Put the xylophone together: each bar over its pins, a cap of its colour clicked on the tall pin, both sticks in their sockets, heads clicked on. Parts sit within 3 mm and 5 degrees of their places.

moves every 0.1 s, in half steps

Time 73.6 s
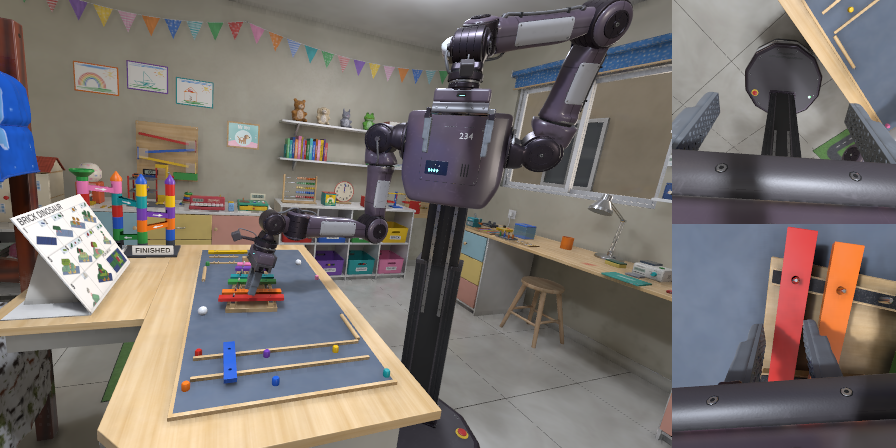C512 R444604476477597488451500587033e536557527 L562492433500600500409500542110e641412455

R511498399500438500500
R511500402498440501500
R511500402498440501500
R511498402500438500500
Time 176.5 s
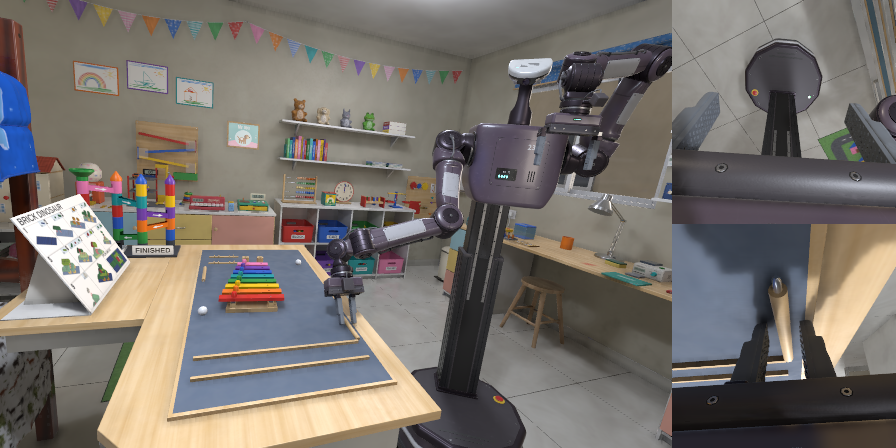C512 R519616465519582446595500532026e592542510 L647492467500600500402500520110e718412507

R501498502500500500474
hold
hold
hold
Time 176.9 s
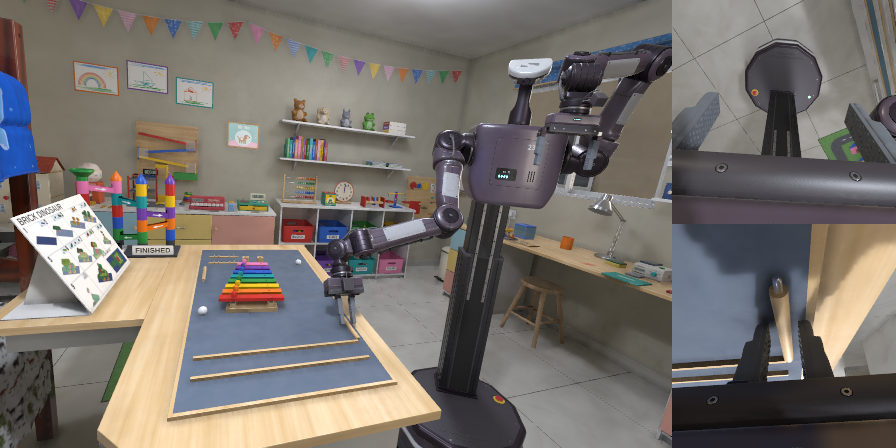C512 R519616465519582446595500532017e592542510 L647492467500600500402500520110e718412507

hold
hold
R503494500
R503482500
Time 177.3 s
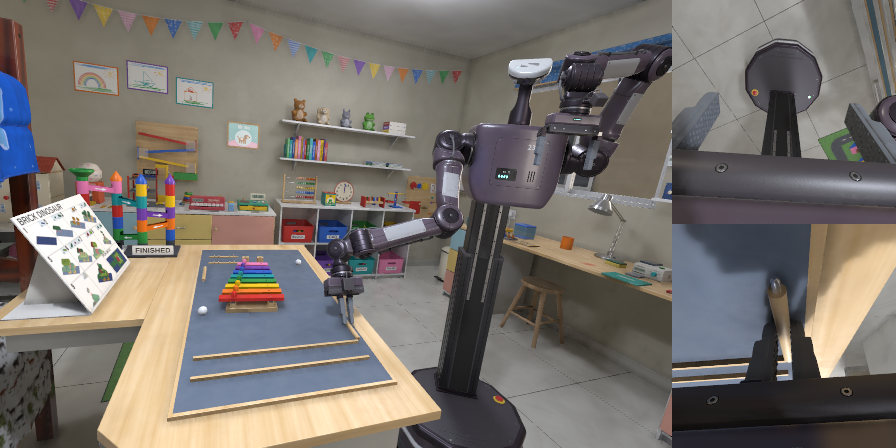C512 R519616465519582446595500532011e592542510 L647492467500600500402500520110e718412507

R498468507501498502500
R479458536511490504500
R455456566520480507500
R437464590526472511500
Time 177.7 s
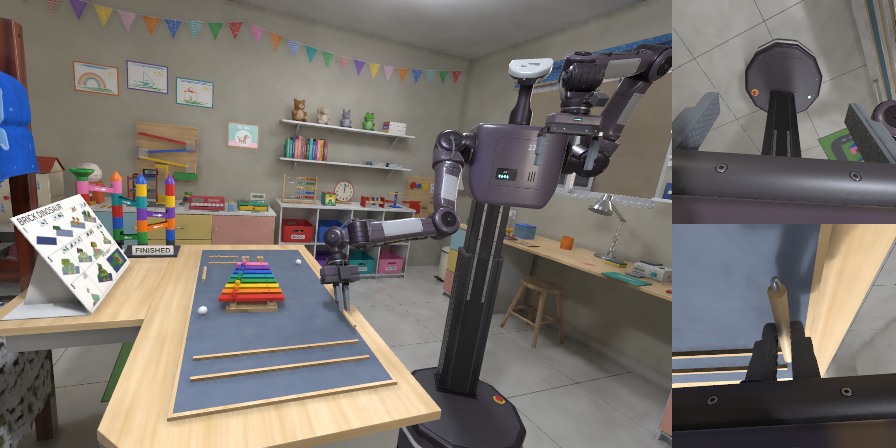C512 R513608473519587454592500539011e589546516 L647492467500600500402500520110e718412507

R427474602529466516500
R424478605529464518500
R423476603527464520500
R423476603527466522500
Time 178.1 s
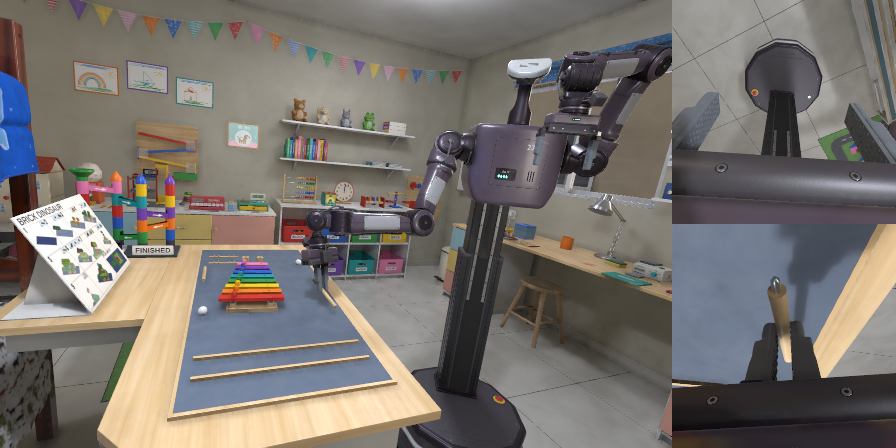C512 R496603495516596479578500563011e574549531 L646492468500600500402500520110e718412507

R420474603526466525500
R420474603525466526500
R417474603523466528500
R417474603520466530500
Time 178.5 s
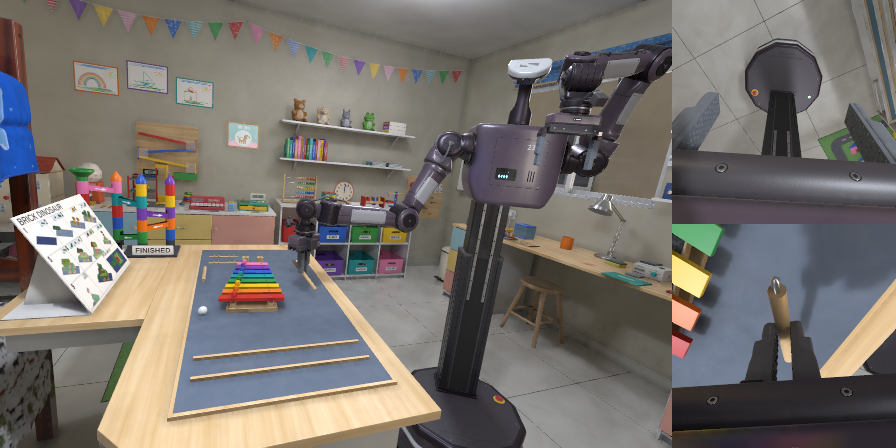C512 R478598518499600501559500581011e564547544 L647492467500600500402500520110e719412507

R417472600518464531500
R418472597517464532500
R416472598515466534500
R415470597512466536500
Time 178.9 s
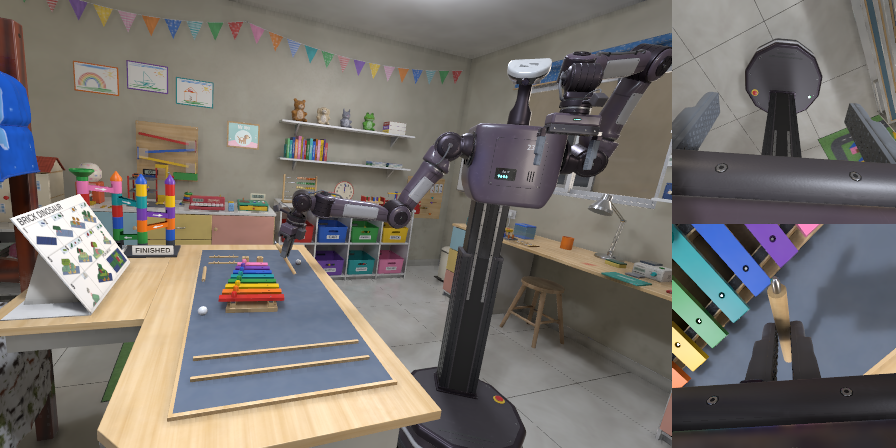C512 R458592539474596510535500594011e561546555 L647492467500600500402500520110e719412507

R417470595509466536500
R422470589508468534500e489490536
R429472578504470532500e487488532
R449480558502478523500e487490520
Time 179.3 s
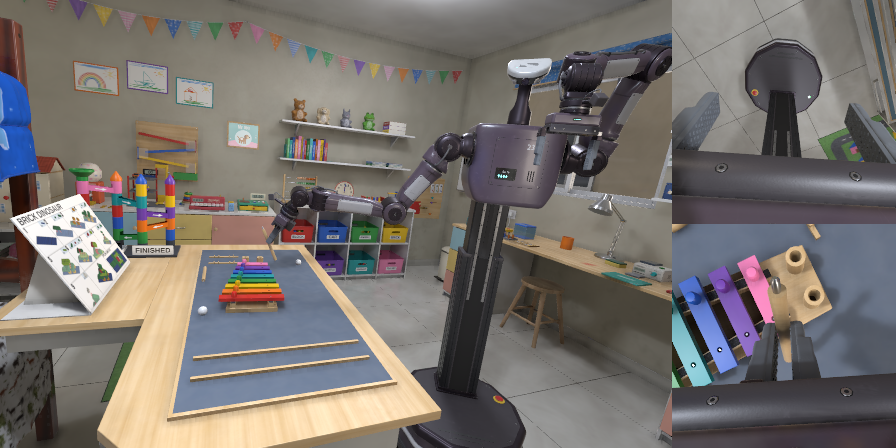C512 R440586559449586505510500599011e559544563 L647492468500600500402500520110e719412507

R470486537501488514500e490492510
R488494517500494507500
R498496504500498503500
hold
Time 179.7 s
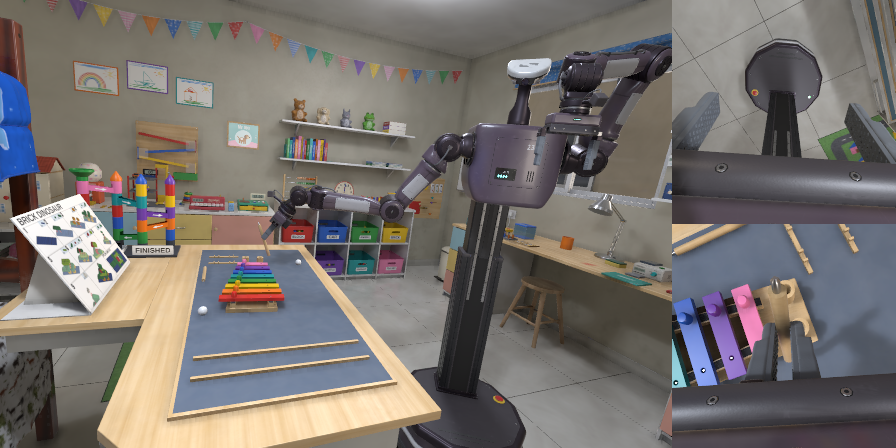C512 R436584563443582502504500600011e558543564 L647492467500600500402500520110e719412507

hold
R484498505500500513500
R462496506501500524500
R445494506501500534500
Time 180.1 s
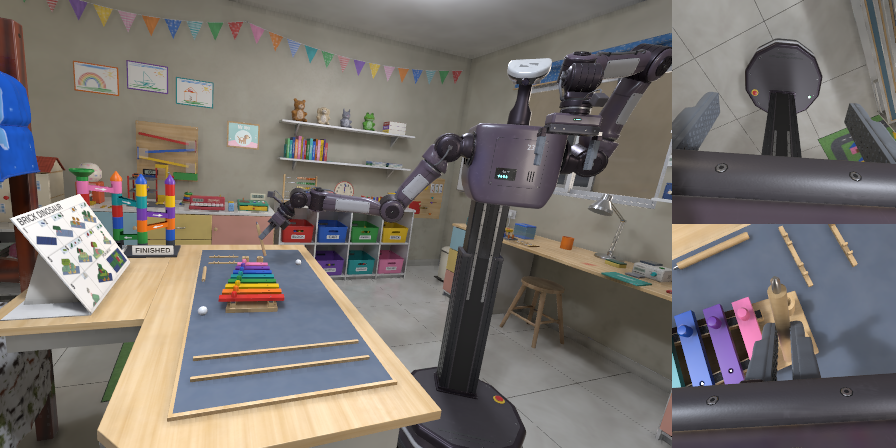C512 R432584564436577503504500600011e557543565 L647492467500600500402500520110e719412507

R435494506500500540500
R448500507501500534500
R464506505501500524500
R484518502500500513500
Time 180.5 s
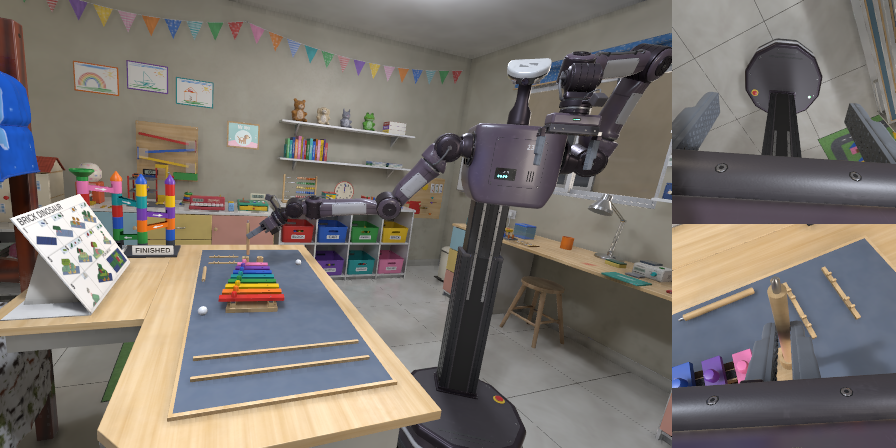C512 R419585565419559503504500600011e554540565 L647492467500600500402500520110e719412507

R498526501
R504530502
R504530502
R503528500
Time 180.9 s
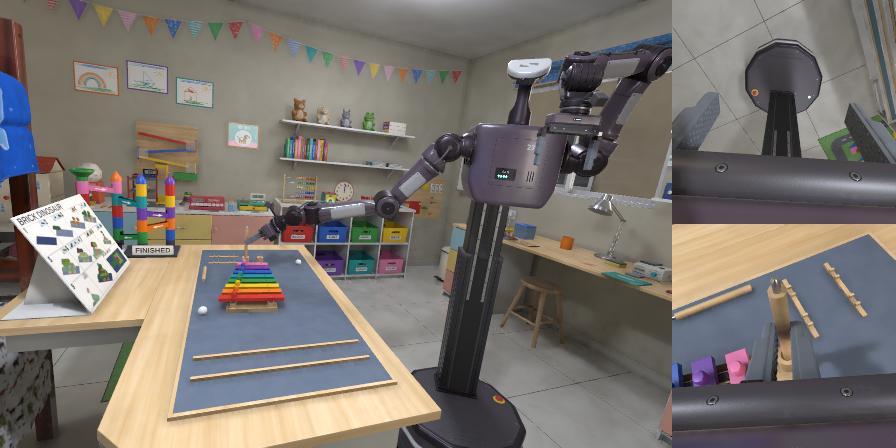C512 R419592565418557503504501600011e552539564 L647492467500600500402500520110e719412507

R503522500
R504510502
hold
R504498502
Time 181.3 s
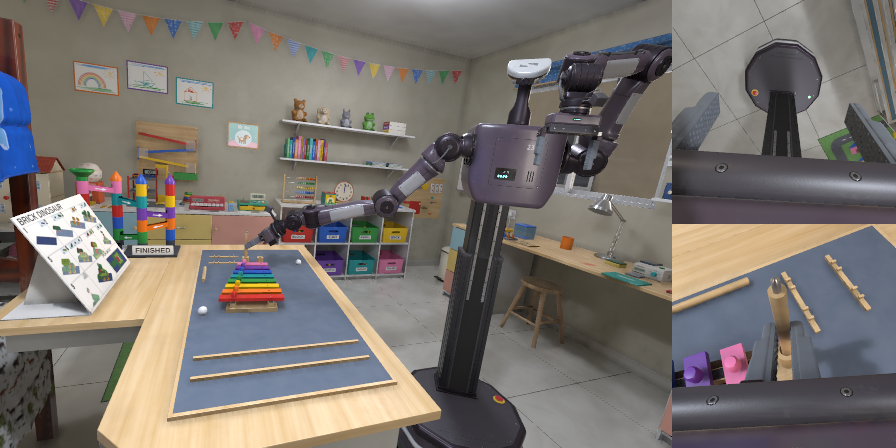C512 R419595565418557503504501600011e551539564 L647492467500600500402500520110e719412507

hold
R503498500500500500515
hold
hold
hold
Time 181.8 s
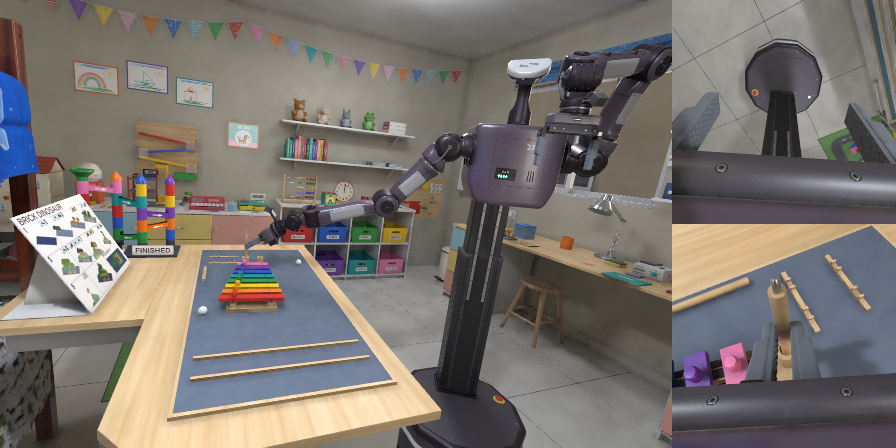C512 R419595565418557503504501600013e551539563 L647492467500600500402500520110e719412507

hold
hold
R504494502
R516486501
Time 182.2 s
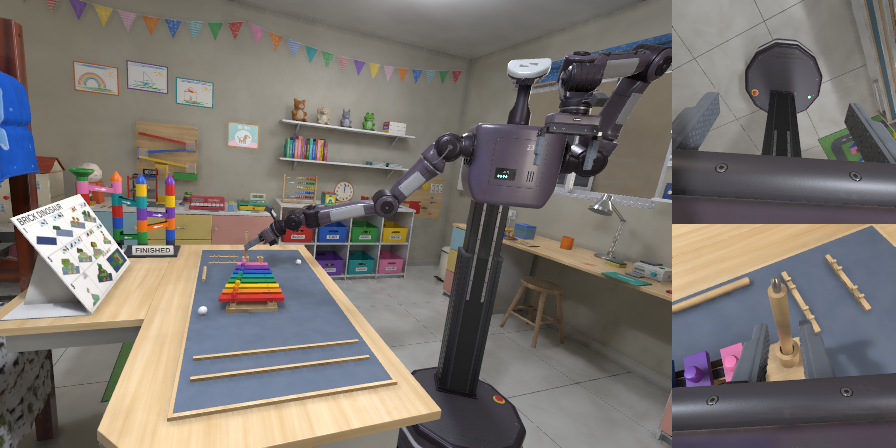C512 R419595565418557503504501600026e551539563 L647492467500600500402500520110e719412507

R530480500499498498500
R538476497499486488500
R538478494502472479500
R534486495504460469500
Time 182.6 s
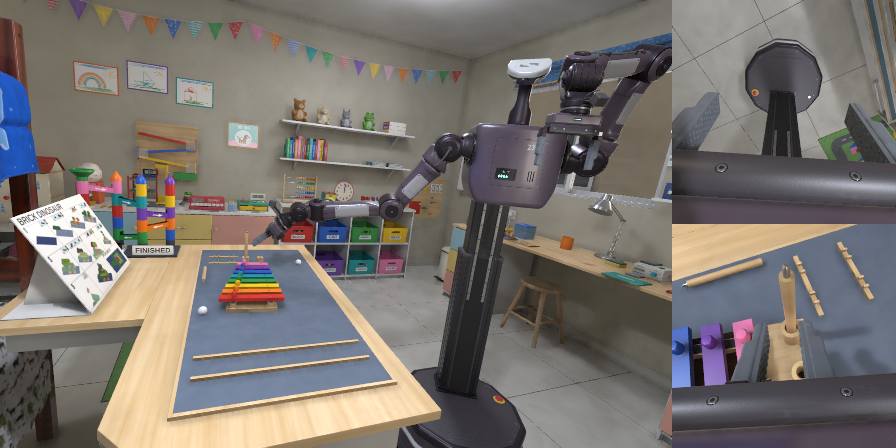C512 R427591563426567492490500599026e557542568 L647492467500600500402500520110e719412507

R528492494506454465500
R525492494510452463500
R527494492512452463500
R528492494515452464500
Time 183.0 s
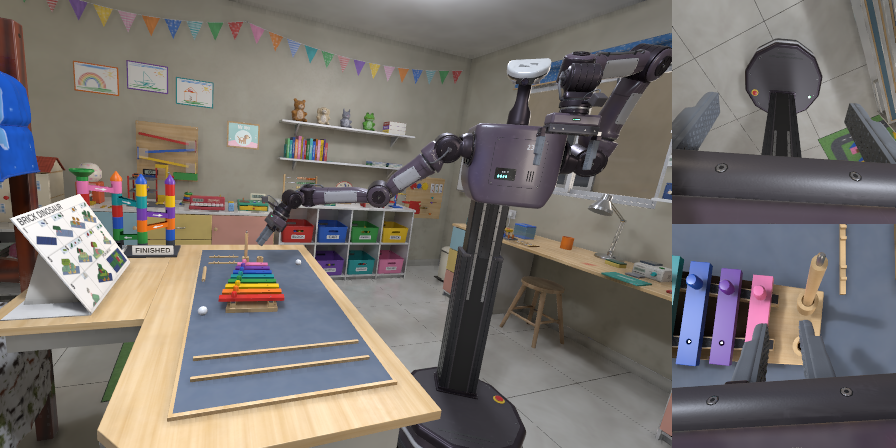C512 R432591562453585477455500589026e546531572 L646492468500600500402500520110e718412507

R529490496518450467500
R529486498522452469500e430390480
R530488500524454472500e452416469
R530488500526454475500e471448464
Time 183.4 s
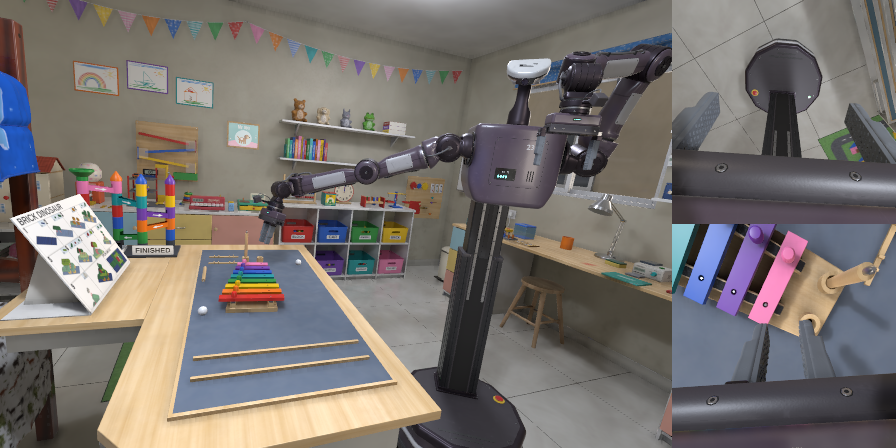C512 R437589561482596480426500567026e532510569 L647492467500600500402500520110e719412507

R531490502529452476500e483476458
R531488504532452479500e488492457
R530488503534452482500e493500458
R525486506536452485500e506518461
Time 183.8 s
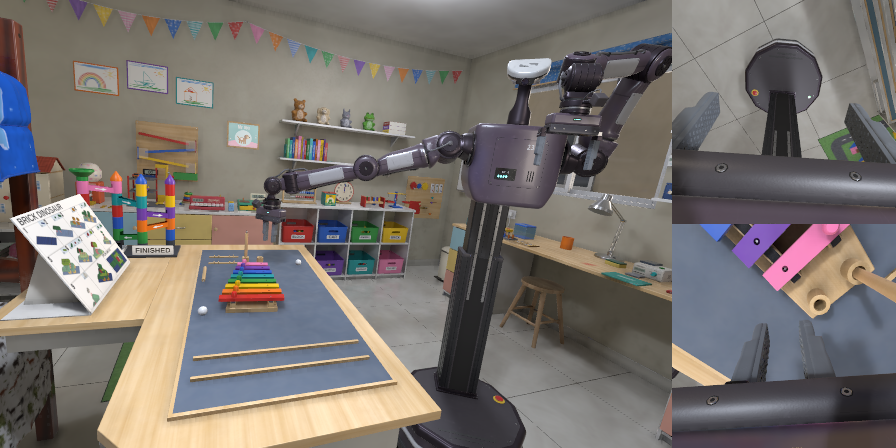C512 R442587562501600502407500536026e529506561 L647492467500600500402500520110e719412507

R524486505536452488500e516540471
R522486503537450492500e523554490
R522486506538450497500e525556506
R519486508537452500500e529552516
